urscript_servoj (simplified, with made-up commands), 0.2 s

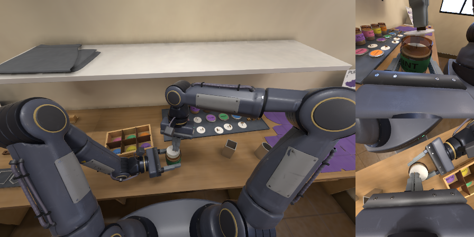R joints 4 24 51 102 -19 84 -105, 316 -39 190, -23 8 -97, 34 94 0, 0. L joints -10 37 -9 139 100 67 2, 317 -36 103, 15 -98 -14, -99 -15 0, 66. Torso joints 421. Base. Head -8 46. Camera 52 -11 635, 68 -9 -73, -13 -99 0
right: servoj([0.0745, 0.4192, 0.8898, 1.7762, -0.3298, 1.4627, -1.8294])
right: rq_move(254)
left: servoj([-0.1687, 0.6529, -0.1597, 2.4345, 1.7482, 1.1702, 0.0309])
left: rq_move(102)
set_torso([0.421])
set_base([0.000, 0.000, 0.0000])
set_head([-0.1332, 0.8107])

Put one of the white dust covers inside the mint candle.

right: servoj([0.0773, 0.4300, 0.8842, 1.7906, -0.3363, 1.4435, -1.8288])
left: servoj([-0.1688, 0.6520, -0.1597, 2.4344, 1.7477, 1.1709, 0.0320])
left: rq_move(125)
set_base([0.000, 0.000, 0.0001])
set_head([-0.1307, 0.8106])
